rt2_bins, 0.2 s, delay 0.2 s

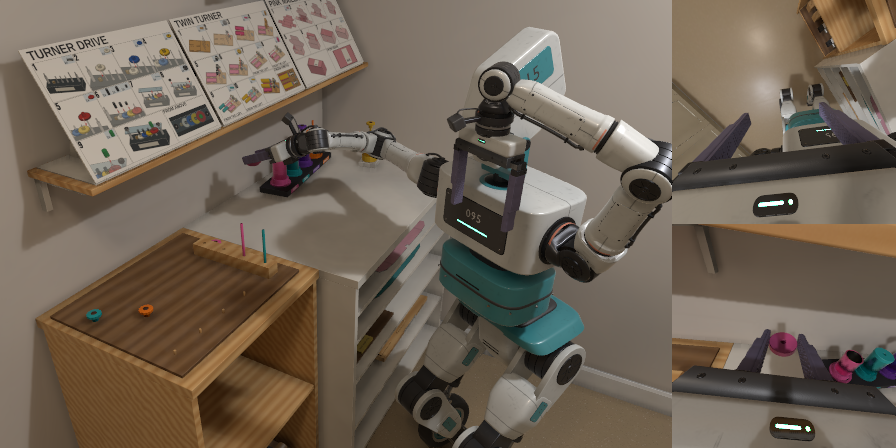R 393 -692 208, 40 -83 -39, -90 -43 -1, 50. L 274 132 351, 0 0 -100, 0 -100 0, 128. Base. Camera 1069 834 876, -47 -74 -48, -84 54 0

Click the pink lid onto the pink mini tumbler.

0 129 128 128 128 128 128 176 128 128 128 128 128 128 0 121 128 121
